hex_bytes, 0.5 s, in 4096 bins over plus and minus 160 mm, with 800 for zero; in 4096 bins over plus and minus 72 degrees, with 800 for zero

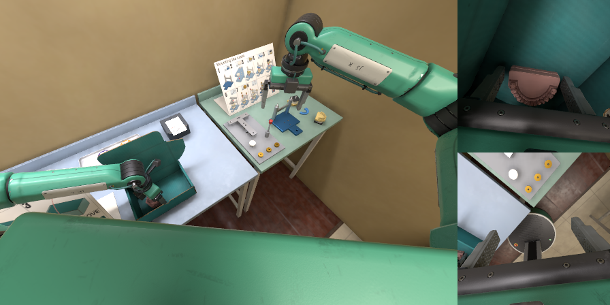R 179 375 458, 0 100 0, 100 0 -8, 110. L -313 697 254, 1 100 -1, 84 -1 -54, 86. Base. Camera 718, 0 82 57, 100 0 0

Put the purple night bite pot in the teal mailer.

8008008008008008000008058095197FF8007EA38F800800800
